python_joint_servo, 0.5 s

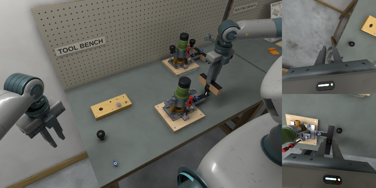R joints 119 64 -114 125 -79 84 58, 474 -341 154, -1 0 -100, 0 -100 0, 25. L joints 102 71 -91 119 98 -97 -102, 487 405 171, 0 0 -100, 49 -87 0, 26. Torso joints 684. Base. Camera 38 309 761, 61 -34 -71, -49 -87 0
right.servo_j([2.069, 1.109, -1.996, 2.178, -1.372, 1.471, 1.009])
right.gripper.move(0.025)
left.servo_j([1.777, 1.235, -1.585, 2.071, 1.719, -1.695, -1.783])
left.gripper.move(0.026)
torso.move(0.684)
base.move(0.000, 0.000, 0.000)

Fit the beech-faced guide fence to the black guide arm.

right.servo_j([1.969, 1.123, -2.027, 2.195, -1.482, 1.396, 1.041])
right.gripper.move(0.001)
